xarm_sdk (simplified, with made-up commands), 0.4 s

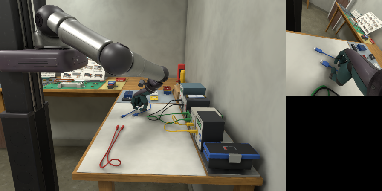R 384 175 17, -4 -4 -100, -76 65 1, 5, tips 17 32 106, 18 62 108, 6 43 74, -10 40 66, -22 39 59. Base. Camera 439 -809 377, -3 96 -27, 100 3 0
arm.set_servo_cartesian([384.1, 174.9, 17.1, 179.5, -3.1, -130.1])
arm.set_gripper_position(48)
arm.move_thumb(17.3, 32.1, 106.5)
arm.move_index(18.0, 61.7, 108.3)
arm.move_middle(6.4, 43.4, 74.4)
arm.move_ring(-9.8, 40.1, 65.8)
arm.move_little(-21.6, 39.3, 59.3)
base.move(0.0, 0.0, 0.0)

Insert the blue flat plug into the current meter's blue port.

arm.set_servo_cartesian([381.0, 170.3, 0.4, 180.1, -2.6, -130.6])
arm.set_gripper_position(51)
arm.move_thumb(17.3, 32.1, 105.8)
arm.move_middle(5.8, 43.3, 74.0)
arm.move_ring(-9.9, 39.9, 66.2)
arm.move_little(-21.2, 39.2, 59.0)
base.move(0.0, 0.1, 0.0)
